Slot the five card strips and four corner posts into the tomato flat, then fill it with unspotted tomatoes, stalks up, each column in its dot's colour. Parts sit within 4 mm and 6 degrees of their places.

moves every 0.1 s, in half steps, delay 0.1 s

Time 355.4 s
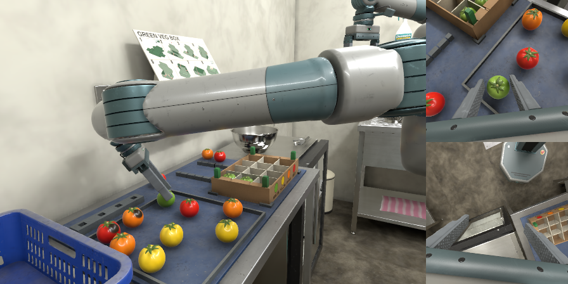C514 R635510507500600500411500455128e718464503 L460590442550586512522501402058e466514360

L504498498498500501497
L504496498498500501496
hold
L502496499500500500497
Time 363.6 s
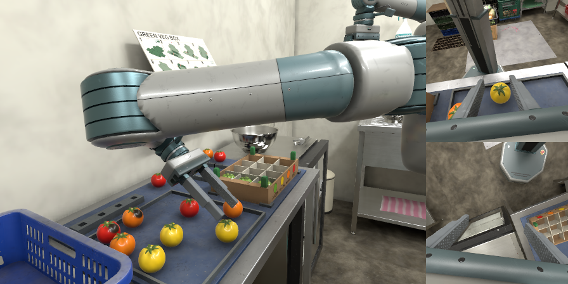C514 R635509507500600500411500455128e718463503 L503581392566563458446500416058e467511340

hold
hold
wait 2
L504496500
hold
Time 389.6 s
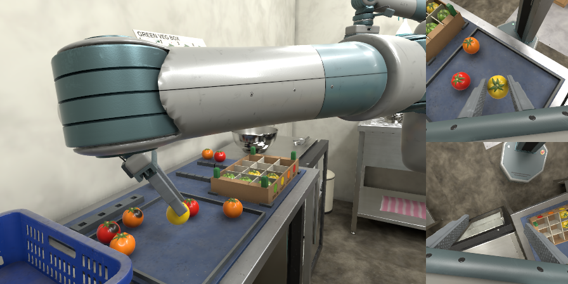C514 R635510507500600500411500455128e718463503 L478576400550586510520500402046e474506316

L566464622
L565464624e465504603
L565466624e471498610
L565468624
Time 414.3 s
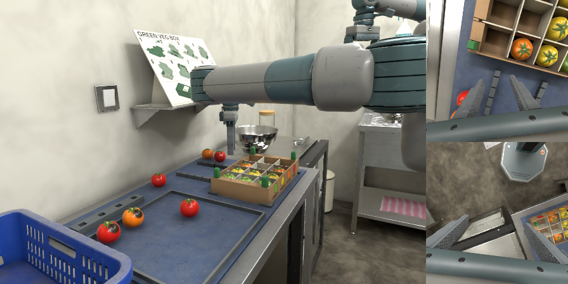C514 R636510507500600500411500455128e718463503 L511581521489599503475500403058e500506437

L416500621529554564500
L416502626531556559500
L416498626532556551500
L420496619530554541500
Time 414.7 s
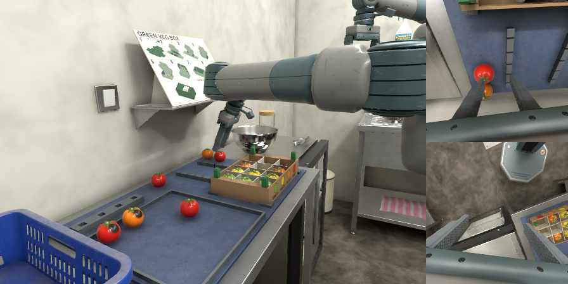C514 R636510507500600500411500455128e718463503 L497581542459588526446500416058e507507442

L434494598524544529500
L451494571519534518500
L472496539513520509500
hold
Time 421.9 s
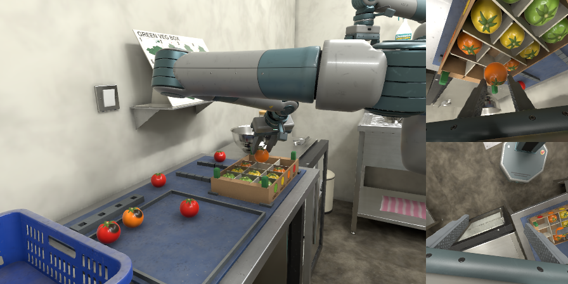C514 R636510507500600500411500455128e718463503 L540573489486575565402500479047e477500407

L501552497e504536509
L501550497e501532508
L502544495
L501532497
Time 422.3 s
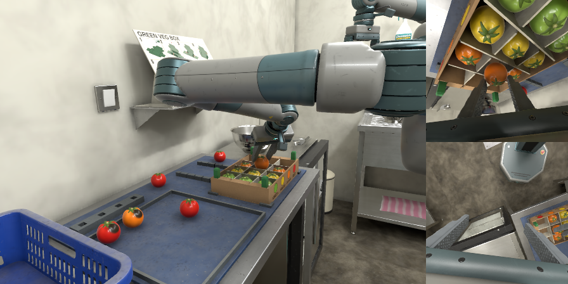C514 R636510507500600500411500455128e718463503 L540582489486575565402500479047e478506408

L501524497
hold
hold
hold
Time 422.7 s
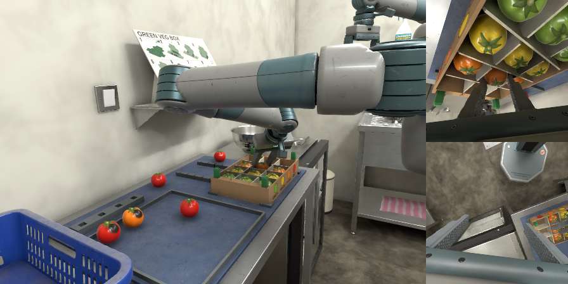C514 R636510507500600500411500455128e718463503 L540586489486575565402500479047e478508408

hold
L501498497500500500504
hold
L501486497
L498466496
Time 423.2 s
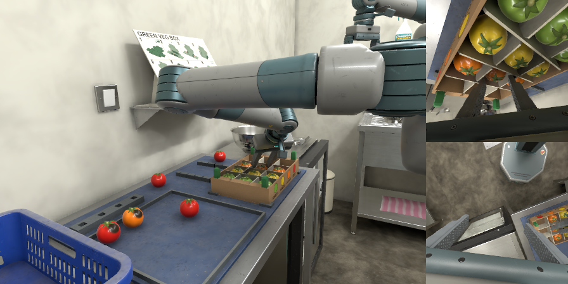C514 R636510507500600500411500455128e718463503 L540586489486575565402500479051e478508408

L492446493497494499507
L482438484492486497500
L465442472484470494500
L445456455474454490500
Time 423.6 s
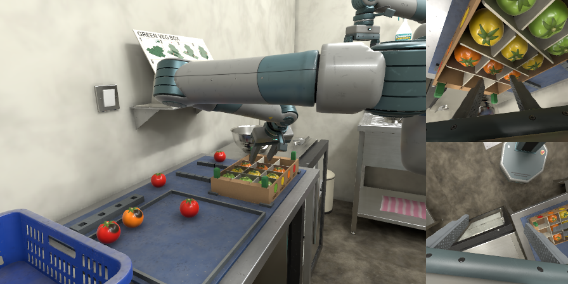C514 R636510507500600500411500455128e718463503 L538578488484576563403500475058e477501407

L430470442465440485500
L422484434462432480500e496456482
L419492433462428475500
L419498433465428472500
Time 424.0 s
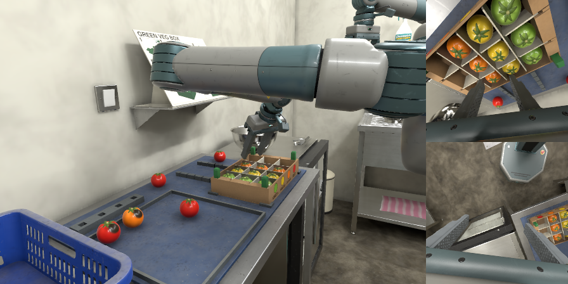C514 R636510507500600500411500455128e718463503 L526573479474588539417501443058e476493403

L422502434467428466500
L424504438471428465500
L425506442476428461500
L426506448479428459500
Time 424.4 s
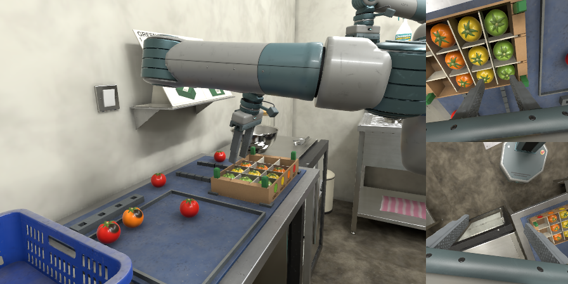C514 R636510507500600500411500455128e718463503 L513574468481598512449500414058e472494393

L424506453485430456500
L423506460491430456500e477524420
L419508471495430454500
L415508481499430454500
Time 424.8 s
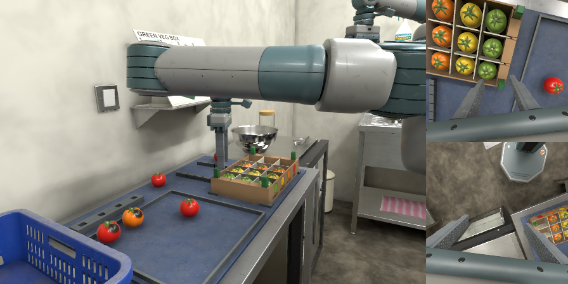C514 R636510507500600500411500455128e718463503 L500575461505600500488500401058e468498379

L409510497505430452500
L404510510509432452500
L396510527516432453500
L388510544521434455500
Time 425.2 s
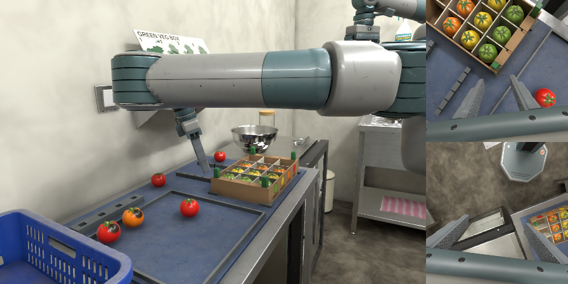C514 R636509507500600500411500455128e718463503 L484577461532594510529500404058e466505368

L382510555525434458500
L380508565528438459500e503544507
L381508571530440465500e505548522
L382506575532444468500e509550533
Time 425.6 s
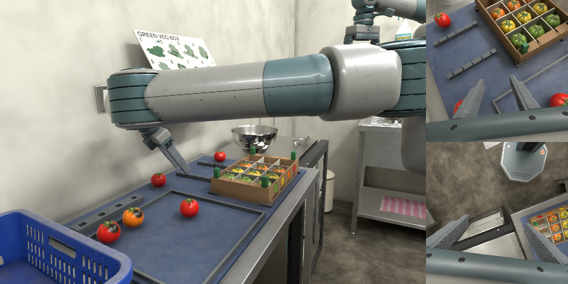C514 R635510507500600500411500455128e718463503 L464579470547580537563499422058e466512368

L396506567531450475500e508548532
L418504552527460481500
L448502535517474490500
L476498520509486496500
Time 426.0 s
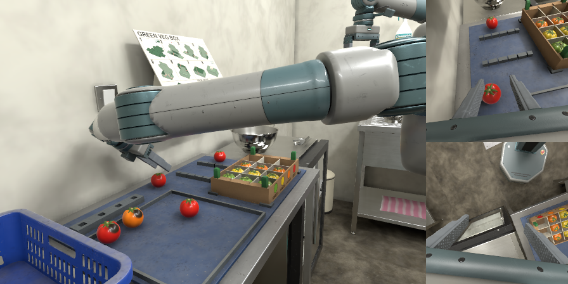C514 R635510507500600500411500455128e718463503 L446581480544565562582499442058e467519372

hold
hold
hold
hold
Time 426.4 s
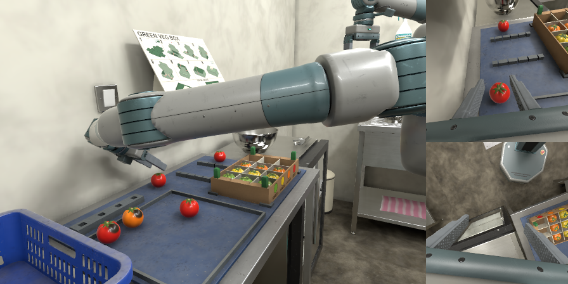C514 R636509507500600500411500455128e718463503 L444581482542563565584500446058e467520372

hold
hold
L506496499
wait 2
L504496500
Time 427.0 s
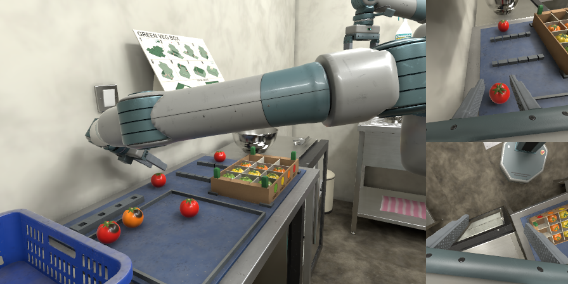C514 R635510507500600500411500455128e718463503 L445581482542563565584500446058e467520372

hold
hold
L504518498
L504538498
L504550498
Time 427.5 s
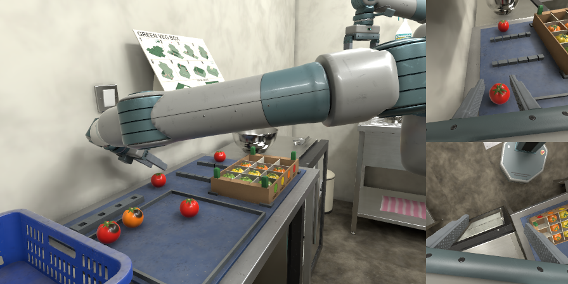C514 R636509507500600500411500455128e718463503 L445582482542563565584500446058e467521373

L502544499
L502526499
hold
hold
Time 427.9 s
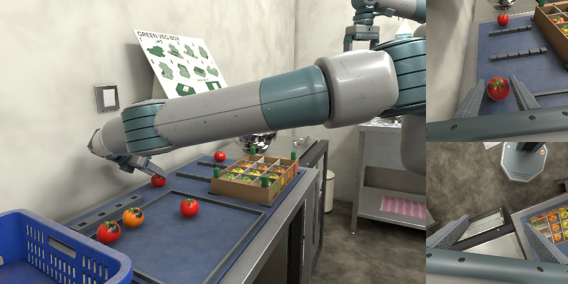C514 R635510507500600500411500455128e718463503 L445589483542563565584500446058e468524374

L504496498500500500497
L504496498500500500496
hold
L504498498500500500497
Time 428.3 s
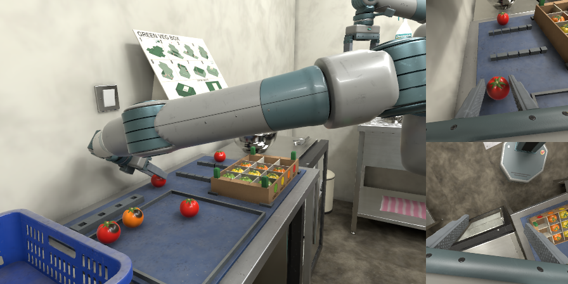C514 R636509507500600500411500455128e718463503 L445589482542563565584500446054e468524374

hold
L502498499500500500497
L502496499
L502496499501500502497
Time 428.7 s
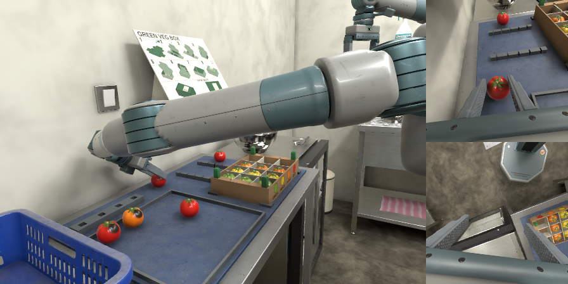C514 R636509507500600500411500455128e718463503 L445589482542563565584499446049e468524374

hold
L504496498
hold
hold
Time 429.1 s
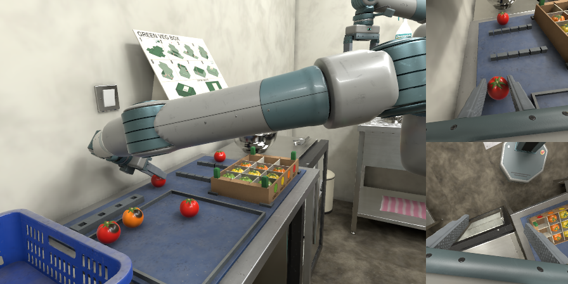C514 R635510507500600500411500455128e718463503 L445589483542563565584500446047e468524374

hold
L504478498
L509460500
L533442500502504499500
L566440501502508499500
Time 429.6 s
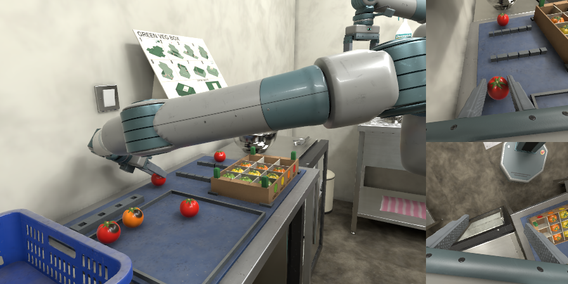C514 R635510507500600500411500455128e718463503 L445586483542563565584500446047e468522372

L601446500502510499500
L626454502502514499500
L640462503501516497500e496476471
L645466505501518497500
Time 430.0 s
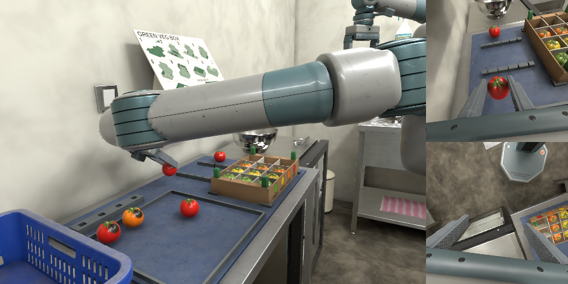C514 R636509507500600500411500455128e718463503 L462578483546563563580501441047e466518364

L646472509501518497500
L647476510500518500500
L646478513500520500500
L647478515500522500500
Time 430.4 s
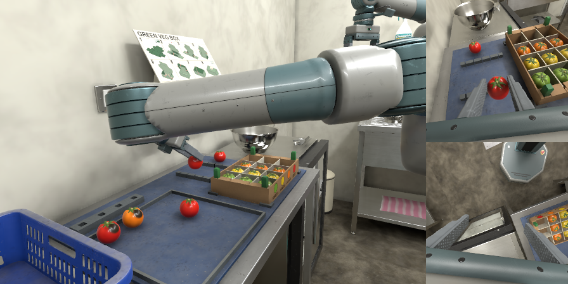C514 R636510507500600500411500455128e718463503 L486573485552562558574500433047e466515363

L647482519499526498500e504496553
L646484522500528500500e506494567
L646490526500534500500e511500583
L644492532500538500500e517504596
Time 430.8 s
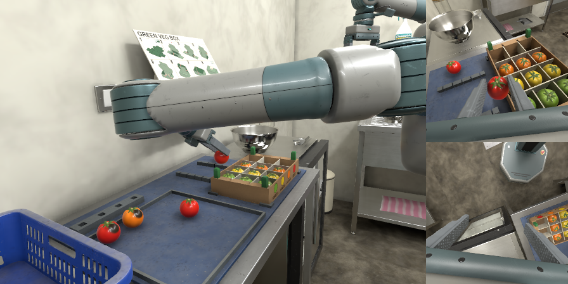C514 R636510507500600500411500455128e718463503 L511571488560562550563500423047e467514372

L640496538500542500500e525512614
L637500541500544500500e535516631
L632502544500546500500e544514636
L622504542500546500500
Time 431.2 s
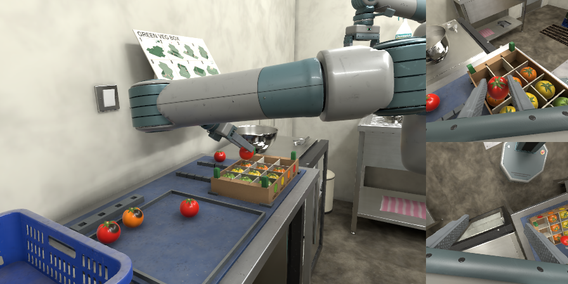C514 R636510507500600500411500455128e718463503 L534571495570563533543500410047e472516392

L598504533500538500500
L572502523500528500500
L541500512
L519498503
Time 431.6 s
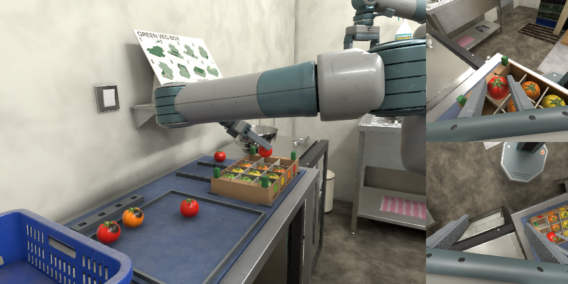C514 R636510508500600500411500455128e718463503 L550572501576563517522499402047e478517408

hold
hold
hold
hold
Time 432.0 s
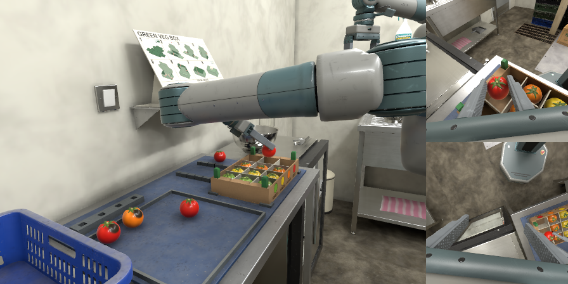C514 R636510507500600500411500455128e718463503 L551572501576563516521500402047e479518408

hold
L499498498
L497498497
hold
hold
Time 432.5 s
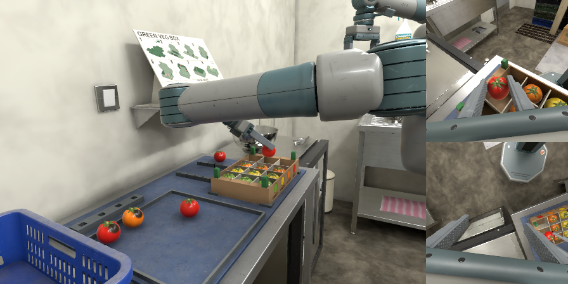C514 R636510507500600500411500455128e718463503 L551572501576563516521500402047e479518408

hold
L499512498
L499528498
L499544498
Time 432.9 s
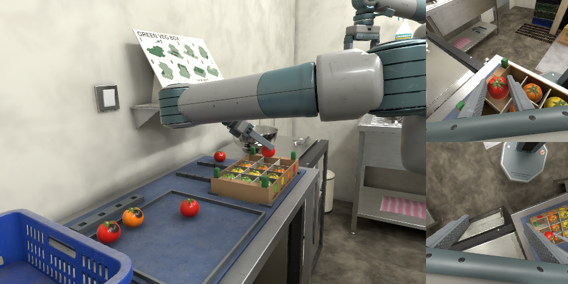C514 R636510507500600500411500455128e718463503 L551574501576563516521500402047e479519408

L499550498
L499548498
L499540498
L501530497
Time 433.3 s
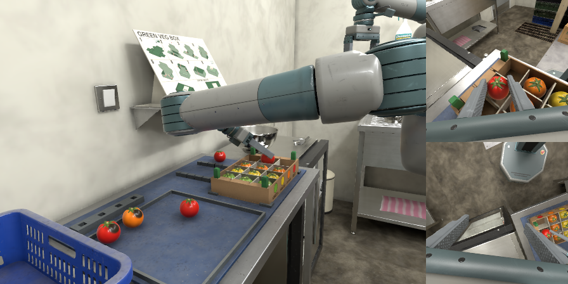C514 R636510507500600500411500455128e718463503 L550582501576563516521500402047e480524409

L501522497501500502500
hold
hold
L501500497
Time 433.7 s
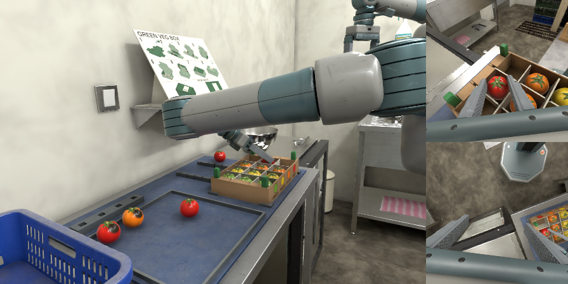C514 R636510507500600500411500455128e718463503 L550585501576563516521500402047e480525409

hold
hold
L502498499500500500504
hold
L501490497
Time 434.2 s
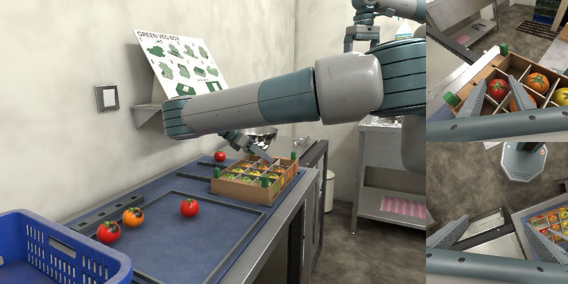C514 R636510507500600500411500455128e718463503 L551585502576563516521500402051e480525409

L500476496
L492464486500498500500
L476458471500496500500e480472470
L453458449501490502507
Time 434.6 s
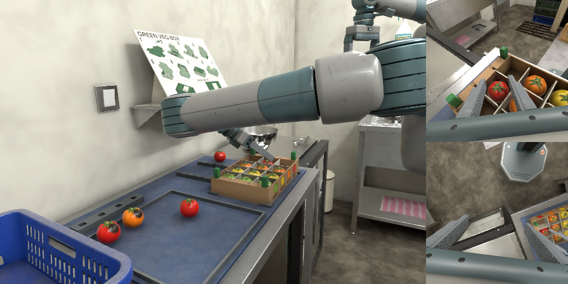C514 R636510507500600500411500455128e718463503 L549581500576563517522500402051e479523407

L431456426499486503500
L416454411499482503500
L410452402499482503500
L408456399499482503500
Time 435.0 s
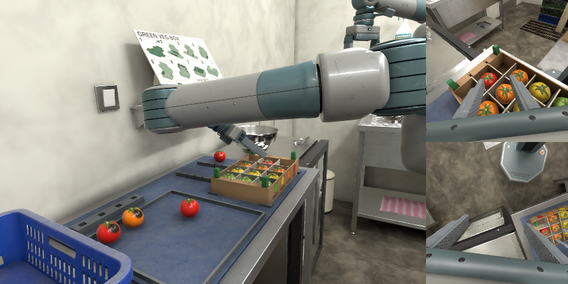C514 R636510507500600500411500455128e718463503 L536573487572564524532500405058e470516388

L407462397497482503500e470470365
L405470396497480503500e478470369
L405478396497480503500
L404490394497480503500
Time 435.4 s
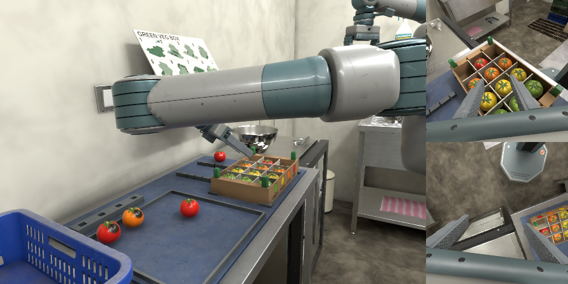C514 R636510507500600500411500455128e718463503 L520568469568566532543500410058e466511364

L404500394497482503500
L404512394497482503500
L403522397497482503500
L406530398497480503500
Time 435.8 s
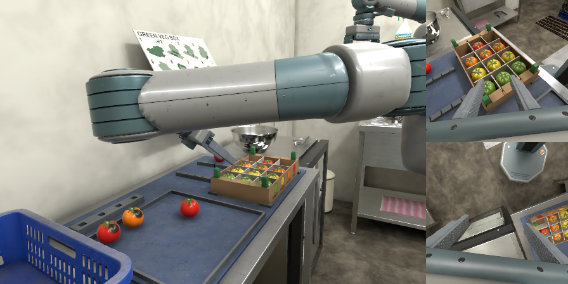C514 R636509507500600500411500455128e718463503 L503569452562568539553500415058e467510341

L406538398497480503500
L409540401497480503500
L410542402497482503500
L421538413497484503500
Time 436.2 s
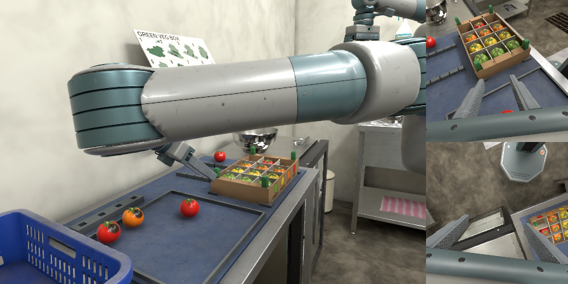C514 R635509507500600500411500455128e718463503 L487576435556569545562500422058e471509324

L438530431497488503500
L462520454499492503500
L480510476
hold
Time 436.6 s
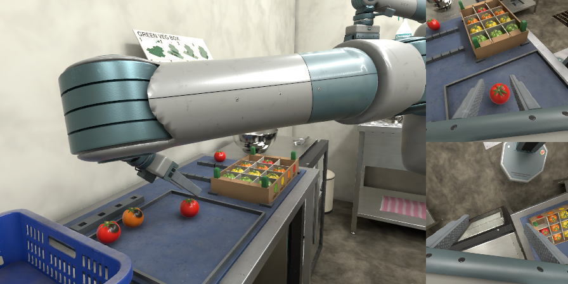C514 R635509507500600500411500455128e718463503 L478581425553570547567500426058e473508318

hold
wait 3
L504496500
L507496501
hold
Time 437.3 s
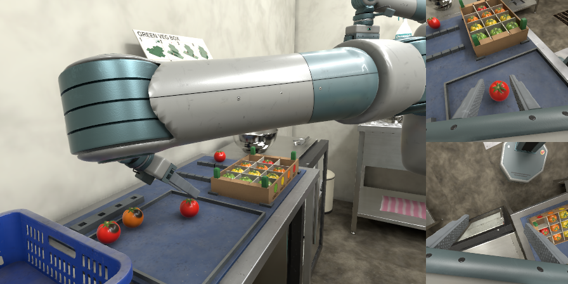C514 R635509507500600500411500455128e718463503 L478581425553571547567500426058e473508317

hold
hold
hold
L502510499
L504522500
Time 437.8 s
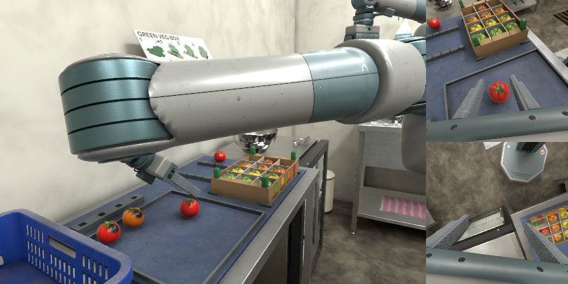C514 R635509507500600500411500455128e718463503 L478581425553571547567500426058e473508317

L505534502
L504536500
L503534501
L502526499
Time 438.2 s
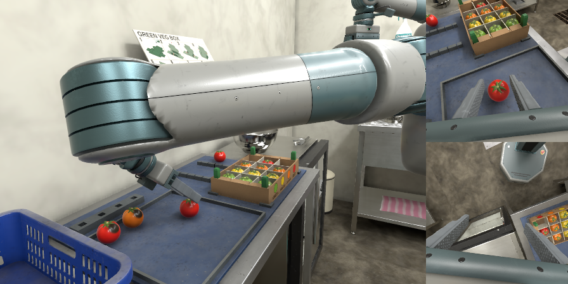C514 R635510507500600500411500455128e718463503 L479586426553571547567500425058e473510319

hold
L504506498
hold
L502498499500498500497
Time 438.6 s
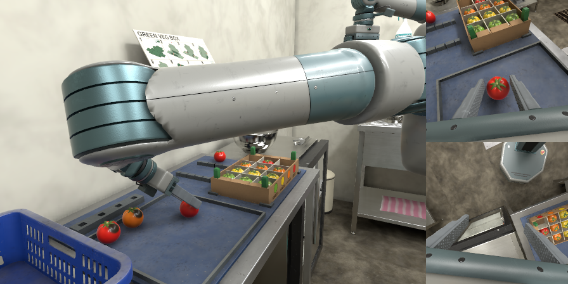C514 R635509507500600500411500455128e718463503 L479589426553570547567500426058e472510320

L502498499500498500496
L502498499500500500497
hold
L502496499500500500497
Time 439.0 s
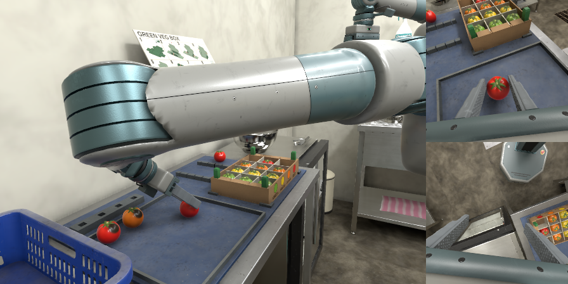C514 R635509507500600500411500455128e718463503 L479590426553570548567500426052e472510320

L502496499
L502496499500500500497
hold
hold
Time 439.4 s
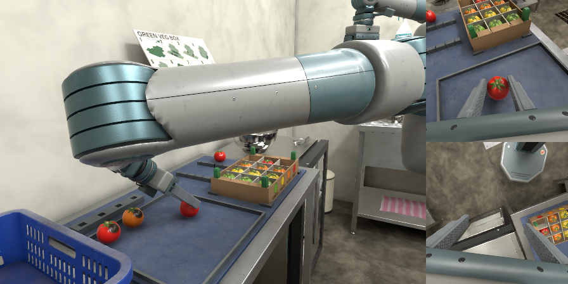C514 R635509507500600500411500455128e718463503 L479589426553570547567500426048e472510320

hold
L504482498
L507466501501500502497
L520456511501502502496
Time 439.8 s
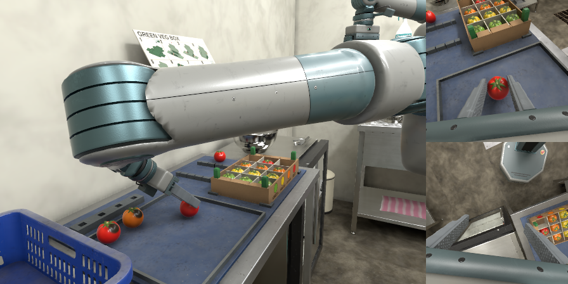C514 R635510507500600500411500455128e718463503 L479588426553570547567500426047e473510319

L538454527500506500508
L564454546500510500500
L583452563500514500500
L596450573500516500500e478502563
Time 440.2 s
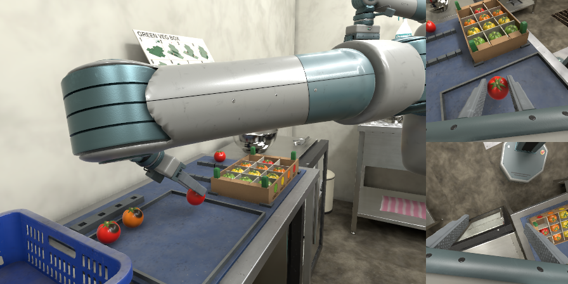C514 R635509507500600500411500455128e718463503 L487580432554571545563500423046e471510322

L602450575500518500500e476498574
L604452576502518499500
L604456576502518499500
L607462577500518500500
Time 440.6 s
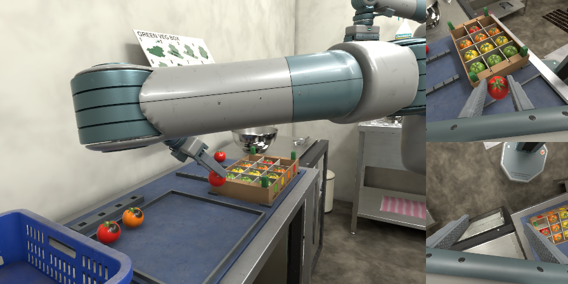C514 R635510507500600500411500455128e718463503 L504572445559571539555500416046e468510335

L606468579500518500500
L609474580500518500500e487500618
L609480580502518499500e493496626
L609486580502518499500
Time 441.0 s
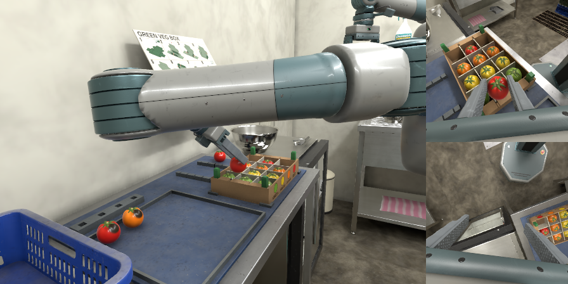C514 R635510507500600500411500455128e718463503 L522568459563571532545500411046e466510354

L609492580502518499500
L608500579500518500500
L609504580500518500500
L608510579500518500500e529512636
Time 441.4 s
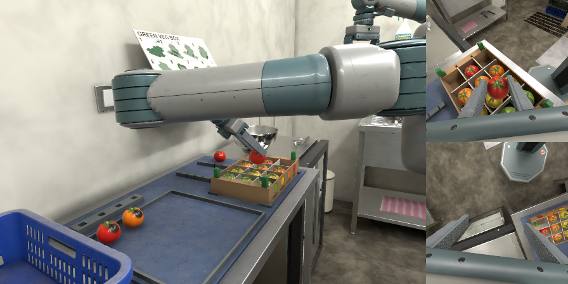C514 R636510507500600500411500455128e718463503 L540568473566571525535500406046e467510376

L608512579502518499500e536510637
L604514576502516499500
L598516572502516499500
L580508560500512500500
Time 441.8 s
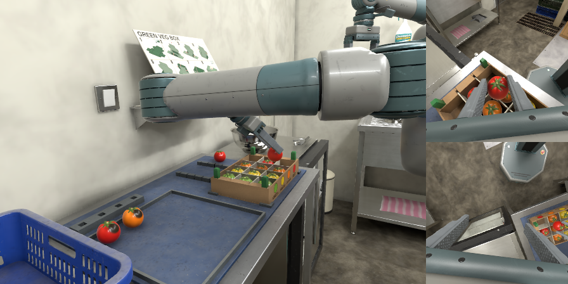C514 R636510507500600500411500455128e718464503 L558571487569571518525500403046e474512399

L559506544500510500500
L534504522
L515500509
hold
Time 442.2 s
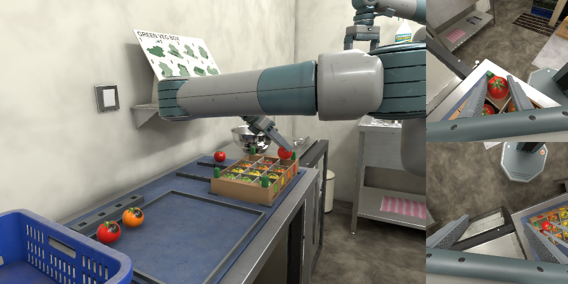C514 R636510508500600500411500455128e718464502 L566572493569571514521499402046e478514408

hold
hold
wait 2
L498498496
L498498495
